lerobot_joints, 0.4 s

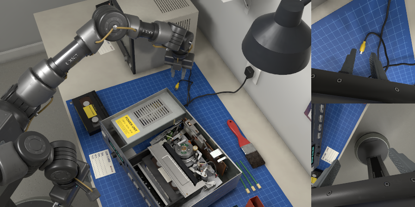R joints 153 -9 -118 102 -34 52 -148, 383 56 253, 0 0 -100, 0 -100 0, 110. L joints -43 130 -13 66 -38 48 20, 442 737 76, -1 2 -100, 99 12 -1, 31. Torso joints 599. Camera 725 -225 1184, -23 56 -79, 93 37 0
{"right_j1.pos": 152.5, "right_j2.pos": -8.5, "right_j3.pos": -118.4, "right_j4.pos": 101.9, "right_j5.pos": -34.1, "right_j6.pos": 52.1, "right_j7.pos": -148.1, "right_grip.pos": 100, "left_j1.pos": -43.2, "left_j2.pos": 130.5, "left_j3.pos": -12.7, "left_j4.pos": 66.0, "left_j5.pos": -37.6, "left_j6.pos": 47.6, "left_j7.pos": 20.2, "left_grip.pos": 28, "t1.pos": 598.6}

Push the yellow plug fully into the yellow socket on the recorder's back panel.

{"right_j1.pos": 152.5, "right_j2.pos": -8.6, "right_j3.pos": -118.4, "right_j4.pos": 101.8, "right_j5.pos": -34.1, "right_j6.pos": 52.2, "right_j7.pos": -148.2, "right_grip.pos": 100, "left_j1.pos": -44.4, "left_j2.pos": 130.2, "left_j3.pos": -12.4, "left_j4.pos": 64.7, "left_j5.pos": -36.7, "left_j6.pos": 48.1, "left_j7.pos": 19.8, "left_grip.pos": 28, "t1.pos": 598.6}
